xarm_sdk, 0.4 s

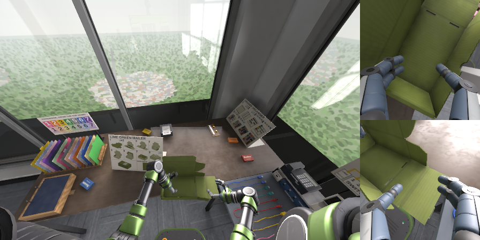R 399 -240 64, 63 47 -62, 59 -80 -1, 73, tips 0 -46 146, 12 44 146, -12 44 147. L 417 38 81, 19 -34 -92, -93 -37 -5, 66, tips 0 42 145, 12 -41 147, -12 -41 147. Base. Camera 115 -3 973, 73 -1 -69, -2 -100 0
right.set_servo_cartesian([399.0, -239.7, 63.6, -178.7, -51.8, 35.4])
right.set_gripper_position(489)
right.move_thumb(0.0, -45.6, 145.5)
right.move_index(11.5, 44.3, 146.3)
right.move_middle(-11.5, 43.9, 146.5)
left.set_servo_cartesian([417.1, 37.6, 81.2, -176.6, -22.5, -69.3])
left.set_gripper_position(445)
left.move_thumb(0.0, 42.1, 145.5)
left.move_index(11.5, -41.1, 146.6)
left.move_middle(-11.5, -40.9, 146.7)
base.move(0.0, 0.0, 0.0)

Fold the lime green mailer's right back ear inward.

right.set_servo_cartesian([427.6, -231.2, 62.2, -178.6, -51.8, 40.5])
right.move_thumb(0.0, -45.3, 145.5)
right.move_index(11.5, 44.6, 146.3)
right.move_middle(-11.5, 44.0, 146.2)
left.set_servo_cartesian([425.0, 39.5, 67.9, -177.1, -21.4, -61.4])
left.set_gripper_position(443)
left.move_thumb(0.0, 42.0, 145.5)
left.move_index(11.5, -41.6, 147.3)
left.move_middle(-11.5, -40.5, 146.7)
base.move(0.0, -0.1, 0.0)
